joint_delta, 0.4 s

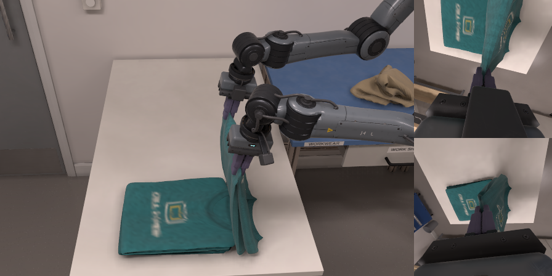R joints 30 -5 -15 68 3 -88 -77, 625 -115 1123, 19 0 -98, -98 0 -19, 6. L joints 30 -7 -7 68 -16 -86 -65, 624 107 1123, 19 -9 -98, -98 0 -19, 8. Torso joints 740. Base. Camera 765 843 1845, -6 -76 -64, -100 7 2

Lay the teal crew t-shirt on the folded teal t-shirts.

R532498503442495556503499 L533510487443507558499497
